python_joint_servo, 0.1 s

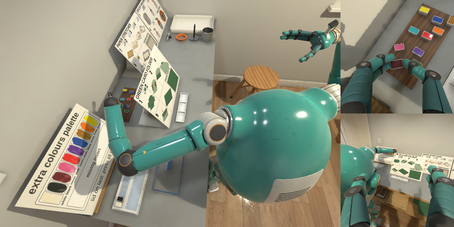R joints 36 56 39 129 139 -77 64, 293 -198 388, 3 99 -11, 99 -1 12, 126, tips 0 -75 146, 12 74 147, -12 74 147. L joints -23 77 41 96 75 -58 92, 390 677 67, 50 20 -84, 17 -98 -13, 20, tips 0 20 145, 12 -13 144, -12 -21 147. Torso joints 432. Base. Camera -211 409 847, 54 -5 -84, -19 -98 -7
right.servo_j([0.631, 0.979, 0.680, 2.257, 2.430, -1.345, 1.111])
right.gripper.move(0.126)
right.move_thumb(0.000, -0.075, 0.146)
right.move_index(0.012, 0.074, 0.147)
right.move_middle(-0.012, 0.074, 0.147)
left.servo_j([-0.400, 1.335, 0.709, 1.684, 1.306, -1.010, 1.610])
left.gripper.move(0.020)
left.move_thumb(0.000, 0.020, 0.145)
left.move_index(0.012, -0.013, 0.144)
left.move_middle(-0.012, -0.021, 0.147)
torso.move(0.432)
base.move(0.000, 0.000, 0.000)

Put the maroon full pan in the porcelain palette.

right.servo_j([0.633, 0.980, 0.681, 2.257, 2.431, -1.344, 1.111])
left.servo_j([-0.427, 1.309, 0.781, 1.684, 1.429, -1.050, 1.373])
left.gripper.move(0.005)
left.move_thumb(0.000, 0.014, 0.143)
left.move_middle(-0.012, -0.012, 0.144)
